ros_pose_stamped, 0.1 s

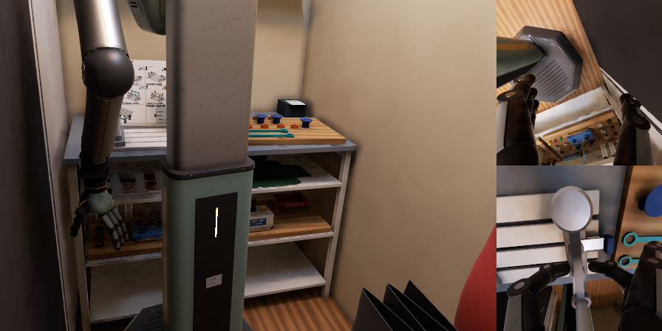R 486 -178 927, -2 -7 -100, -19 -98 7, 25, tips 0 -22 129, 23 98 133, 0 20 131, -23 102 130. L 75 251 671, 0 2 -100, 66 75 1, 126, tips 0 76 145, 23 -74 147, 0 -74 147, -23 -74 147. Base. Camera -1014 407 1301, 81 -47 -35, -48 -87 6
right_pose: {position: {x: 0.4859, y: -0.1778, z: 0.9268}, orientation: {x: 0.995, y: -0.096, z: -0.005, w: 0.037}}
right_gripper: {position: 0.0245}
right_thumb: {thumb_x: 0.0000, thumb_y: -0.0219, thumb_z: 0.1291}
right_index: {index_x: 0.0230, index_y: 0.0981, index_z: 0.1331}
right_middle: {middle_x: 0.0000, middle_y: 0.0203, middle_z: 0.1306}
right_ring: {ring_x: -0.0230, ring_y: 0.1022, ring_z: 0.1295}
left_pose: {position: {x: 0.0747, y: 0.2511, z: 0.6709}, orientation: {x: -0.355, y: -0.935, z: -0.010, w: 0.006}}
left_gripper: {position: 0.1261}
left_thumb: {thumb_x: 0.0000, thumb_y: 0.0757, thumb_z: 0.1449}
left_index: {index_x: 0.0230, index_y: -0.0741, index_z: 0.1465}
left_middle: {middle_x: 0.0000, middle_y: -0.0741, middle_z: 0.1465}
left_ring: {ring_x: -0.0230, ring_y: -0.0741, ring_z: 0.1465}
base: {forward: 0.0000, left: 0.0000, turn_left: 0.000}

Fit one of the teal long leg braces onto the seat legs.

right_pose: {position: {x: 0.4848, y: -0.1822, z: 0.9481}, orientation: {x: 0.994, y: -0.107, z: -0.002, w: 0.013}}
right_thumb: {thumb_x: 0.0000, thumb_y: -0.0224, thumb_z: 0.1292}
right_index: {index_x: 0.0230, index_y: 0.1018, index_z: 0.1294}
right_middle: {middle_x: 0.0000, middle_y: 0.0210, middle_z: 0.1309}
right_ring: {ring_x: -0.0230, ring_y: 0.1027, ring_z: 0.1289}
left_pose: {position: {x: 0.0747, y: 0.2512, z: 0.6709}, orientation: {x: -0.355, y: -0.935, z: -0.010, w: 0.005}}
base: {forward: 0.0001, left: 0.0000, turn_left: 0.000}
